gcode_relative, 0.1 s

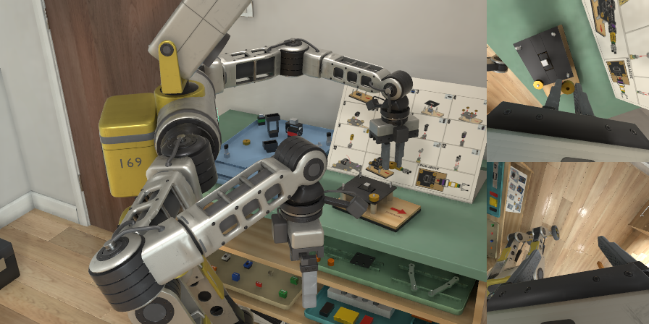R 220 -409 249, 0 0 -100, 0 -100 0, 110. L 546 154 127, 0 0 -100, 98 18 0, 24. Base. Camera 90 -1194 876, 5 88 -46, 99 -9 -6

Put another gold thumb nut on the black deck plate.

T2 G91 G1 X-0.6 Y0.2 Z-2.3 A0.0 B0.0 C0.0 S11.5
